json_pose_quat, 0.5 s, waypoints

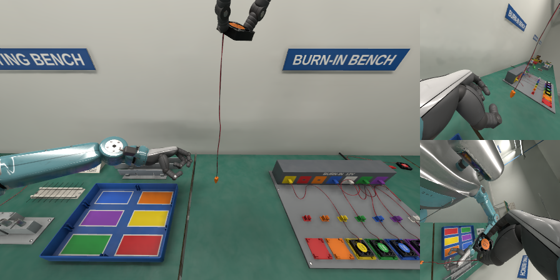R 423 -33 533, 22 26 -94, -62 78 7, 24, tips 14 16 124, 16 66 125, 6 45 63. L 488 79 151, -40 -72 -57, -87 49 0, 14, tips 17 -26 106, 17 -67 108, 6 -43 74. Base. Head 0 37. Camera 175 0 518, 80 0 -60, 0 -100 0
{"right": {"position": [0.423, -0.033, 0.533], "rotation": [0.149, -0.317, 0.933, 0.088], "gripper": 0.024, "thumb": [0.014, 0.016, 0.124], "index": [0.016, 0.066, 0.125], "middle": [0.006, 0.045, 0.063]}, "left": {"position": [0.488, 0.079, 0.151], "rotation": [0.397, 0.450, -0.765, 0.235], "gripper": 0.014, "thumb": [0.017, -0.026, 0.106], "index": [0.017, -0.067, 0.108], "middle": [0.006, -0.043, 0.074]}, "base": [0.000, 0.000, 0.000], "head": [0.002, 0.643]}

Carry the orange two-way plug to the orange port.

{"right": {"gripper": 0.009, "thumb": [0.016, 0.028, 0.122], "index": [0.017, 0.056, 0.122]}, "left": {"position": [0.488, 0.024, 0.136], "middle": [0.006, -0.043, 0.075]}}
